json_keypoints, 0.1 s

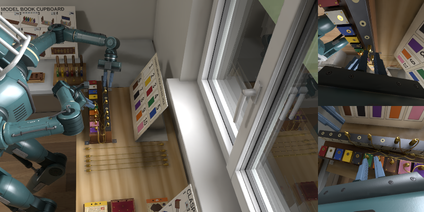R 362 196 114, 53 37 -76, 55 -84 -3, 17. L 427 322 138, -7 -60 -79, 99 -16 4, 17. Base. Camera 601 -1062 1349, 5 72 -69, 100 1 8
{"right": {"points": [297.5, 151.0, 205.3, 351.5, 211.5, 114.9, 371.8, 180.4, 113.9]}, "left": {"points": [434.6, 394.1, 233.4, 444.8, 318.8, 138.7, 408.2, 324.6, 137.3]}, "base": [0.0, 0.0, 0.000]}

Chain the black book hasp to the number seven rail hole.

{"right": {"points": [329.6, 121.3, 244.2, 363.9, 169.3, 138.1, 382.2, 137.1, 135.9]}, "left": {"points": [449.4, 353.7, 268.2, 463.6, 290.5, 165.5, 428.6, 301.6, 160.5]}, "base": [0.0, -0.3, 0.000]}
